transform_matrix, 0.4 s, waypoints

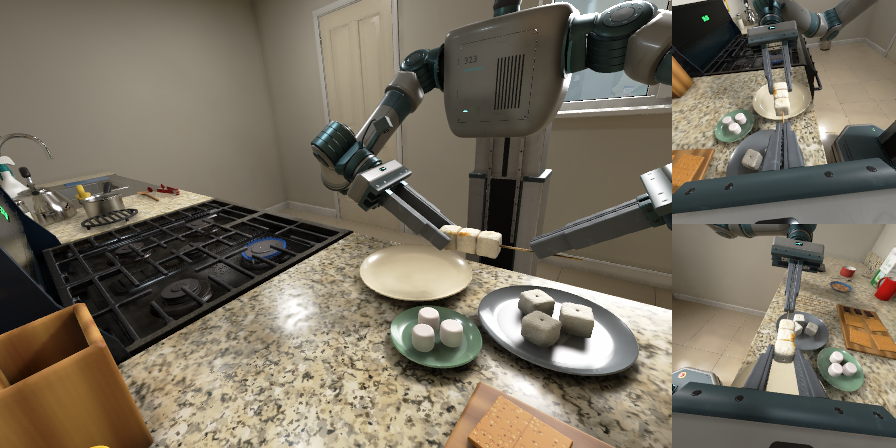R 626 100 89, -8 81 -58, 100 10 0, 36. L 614 235 97, 7 -82 -57, -100 -9 1, 2. Camera 1071 296 308, -66 -66 -36, -67 73 -11
right matrix: -0.055 0.995 -0.080 0.626 0.574 0.097 0.813 0.100 0.817 -0.001 -0.577 0.089; gripper: 0.036
left matrix: 0.057 -0.996 0.073 0.614 -0.567 -0.093 -0.818 0.235 0.822 0.005 -0.570 0.097; gripper: 0.002

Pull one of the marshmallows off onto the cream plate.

right matrix: -0.054 0.996 -0.074 0.638 0.572 0.092 0.815 0.057 0.818 0.002 -0.575 0.079; gripper: 0.035
left matrix: 0.057 -0.995 0.082 0.614 -0.568 -0.100 -0.817 0.235 0.821 0.000 -0.571 0.097; gripper: 0.000
